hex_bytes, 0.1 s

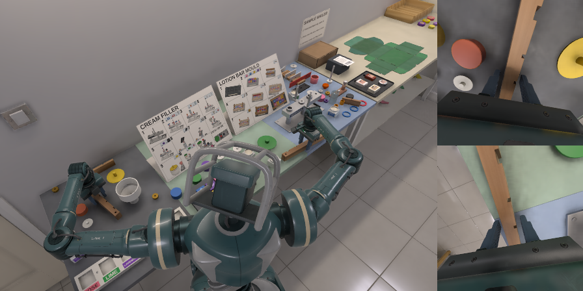R 391 1027 934, -1 100 0, -53 -1 85, 42. L -590 1028 647, 1 100 0, 61 0 79, 42. Base. Camera 1056, -3 73 68, 100 5 0

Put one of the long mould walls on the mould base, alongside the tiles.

7FF7FF804800800800FB38088038028007FF7F2FB3800800800
